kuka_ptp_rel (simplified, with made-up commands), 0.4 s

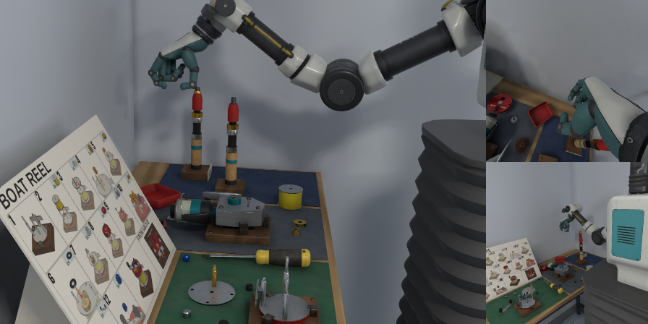R joints 52 15 75 17 -88 12, 656 -325 1058, 4 20 -98, 98 -19 0, 17, tips 17 24 107, 17 69 108, 6 43 75, -10 40 66, -21 39 60. Torso joints 383. Base. Camera 564 1038 1334, -5 -95 -31, -100 4 4

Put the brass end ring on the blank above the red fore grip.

PTP_REL {A1 -0.55, A2 0.20, A3 1.74, A4 0.28, A5 -0.02, A6 0.39}
GRIP(16.6)
SET_torso({t1 -34.8})
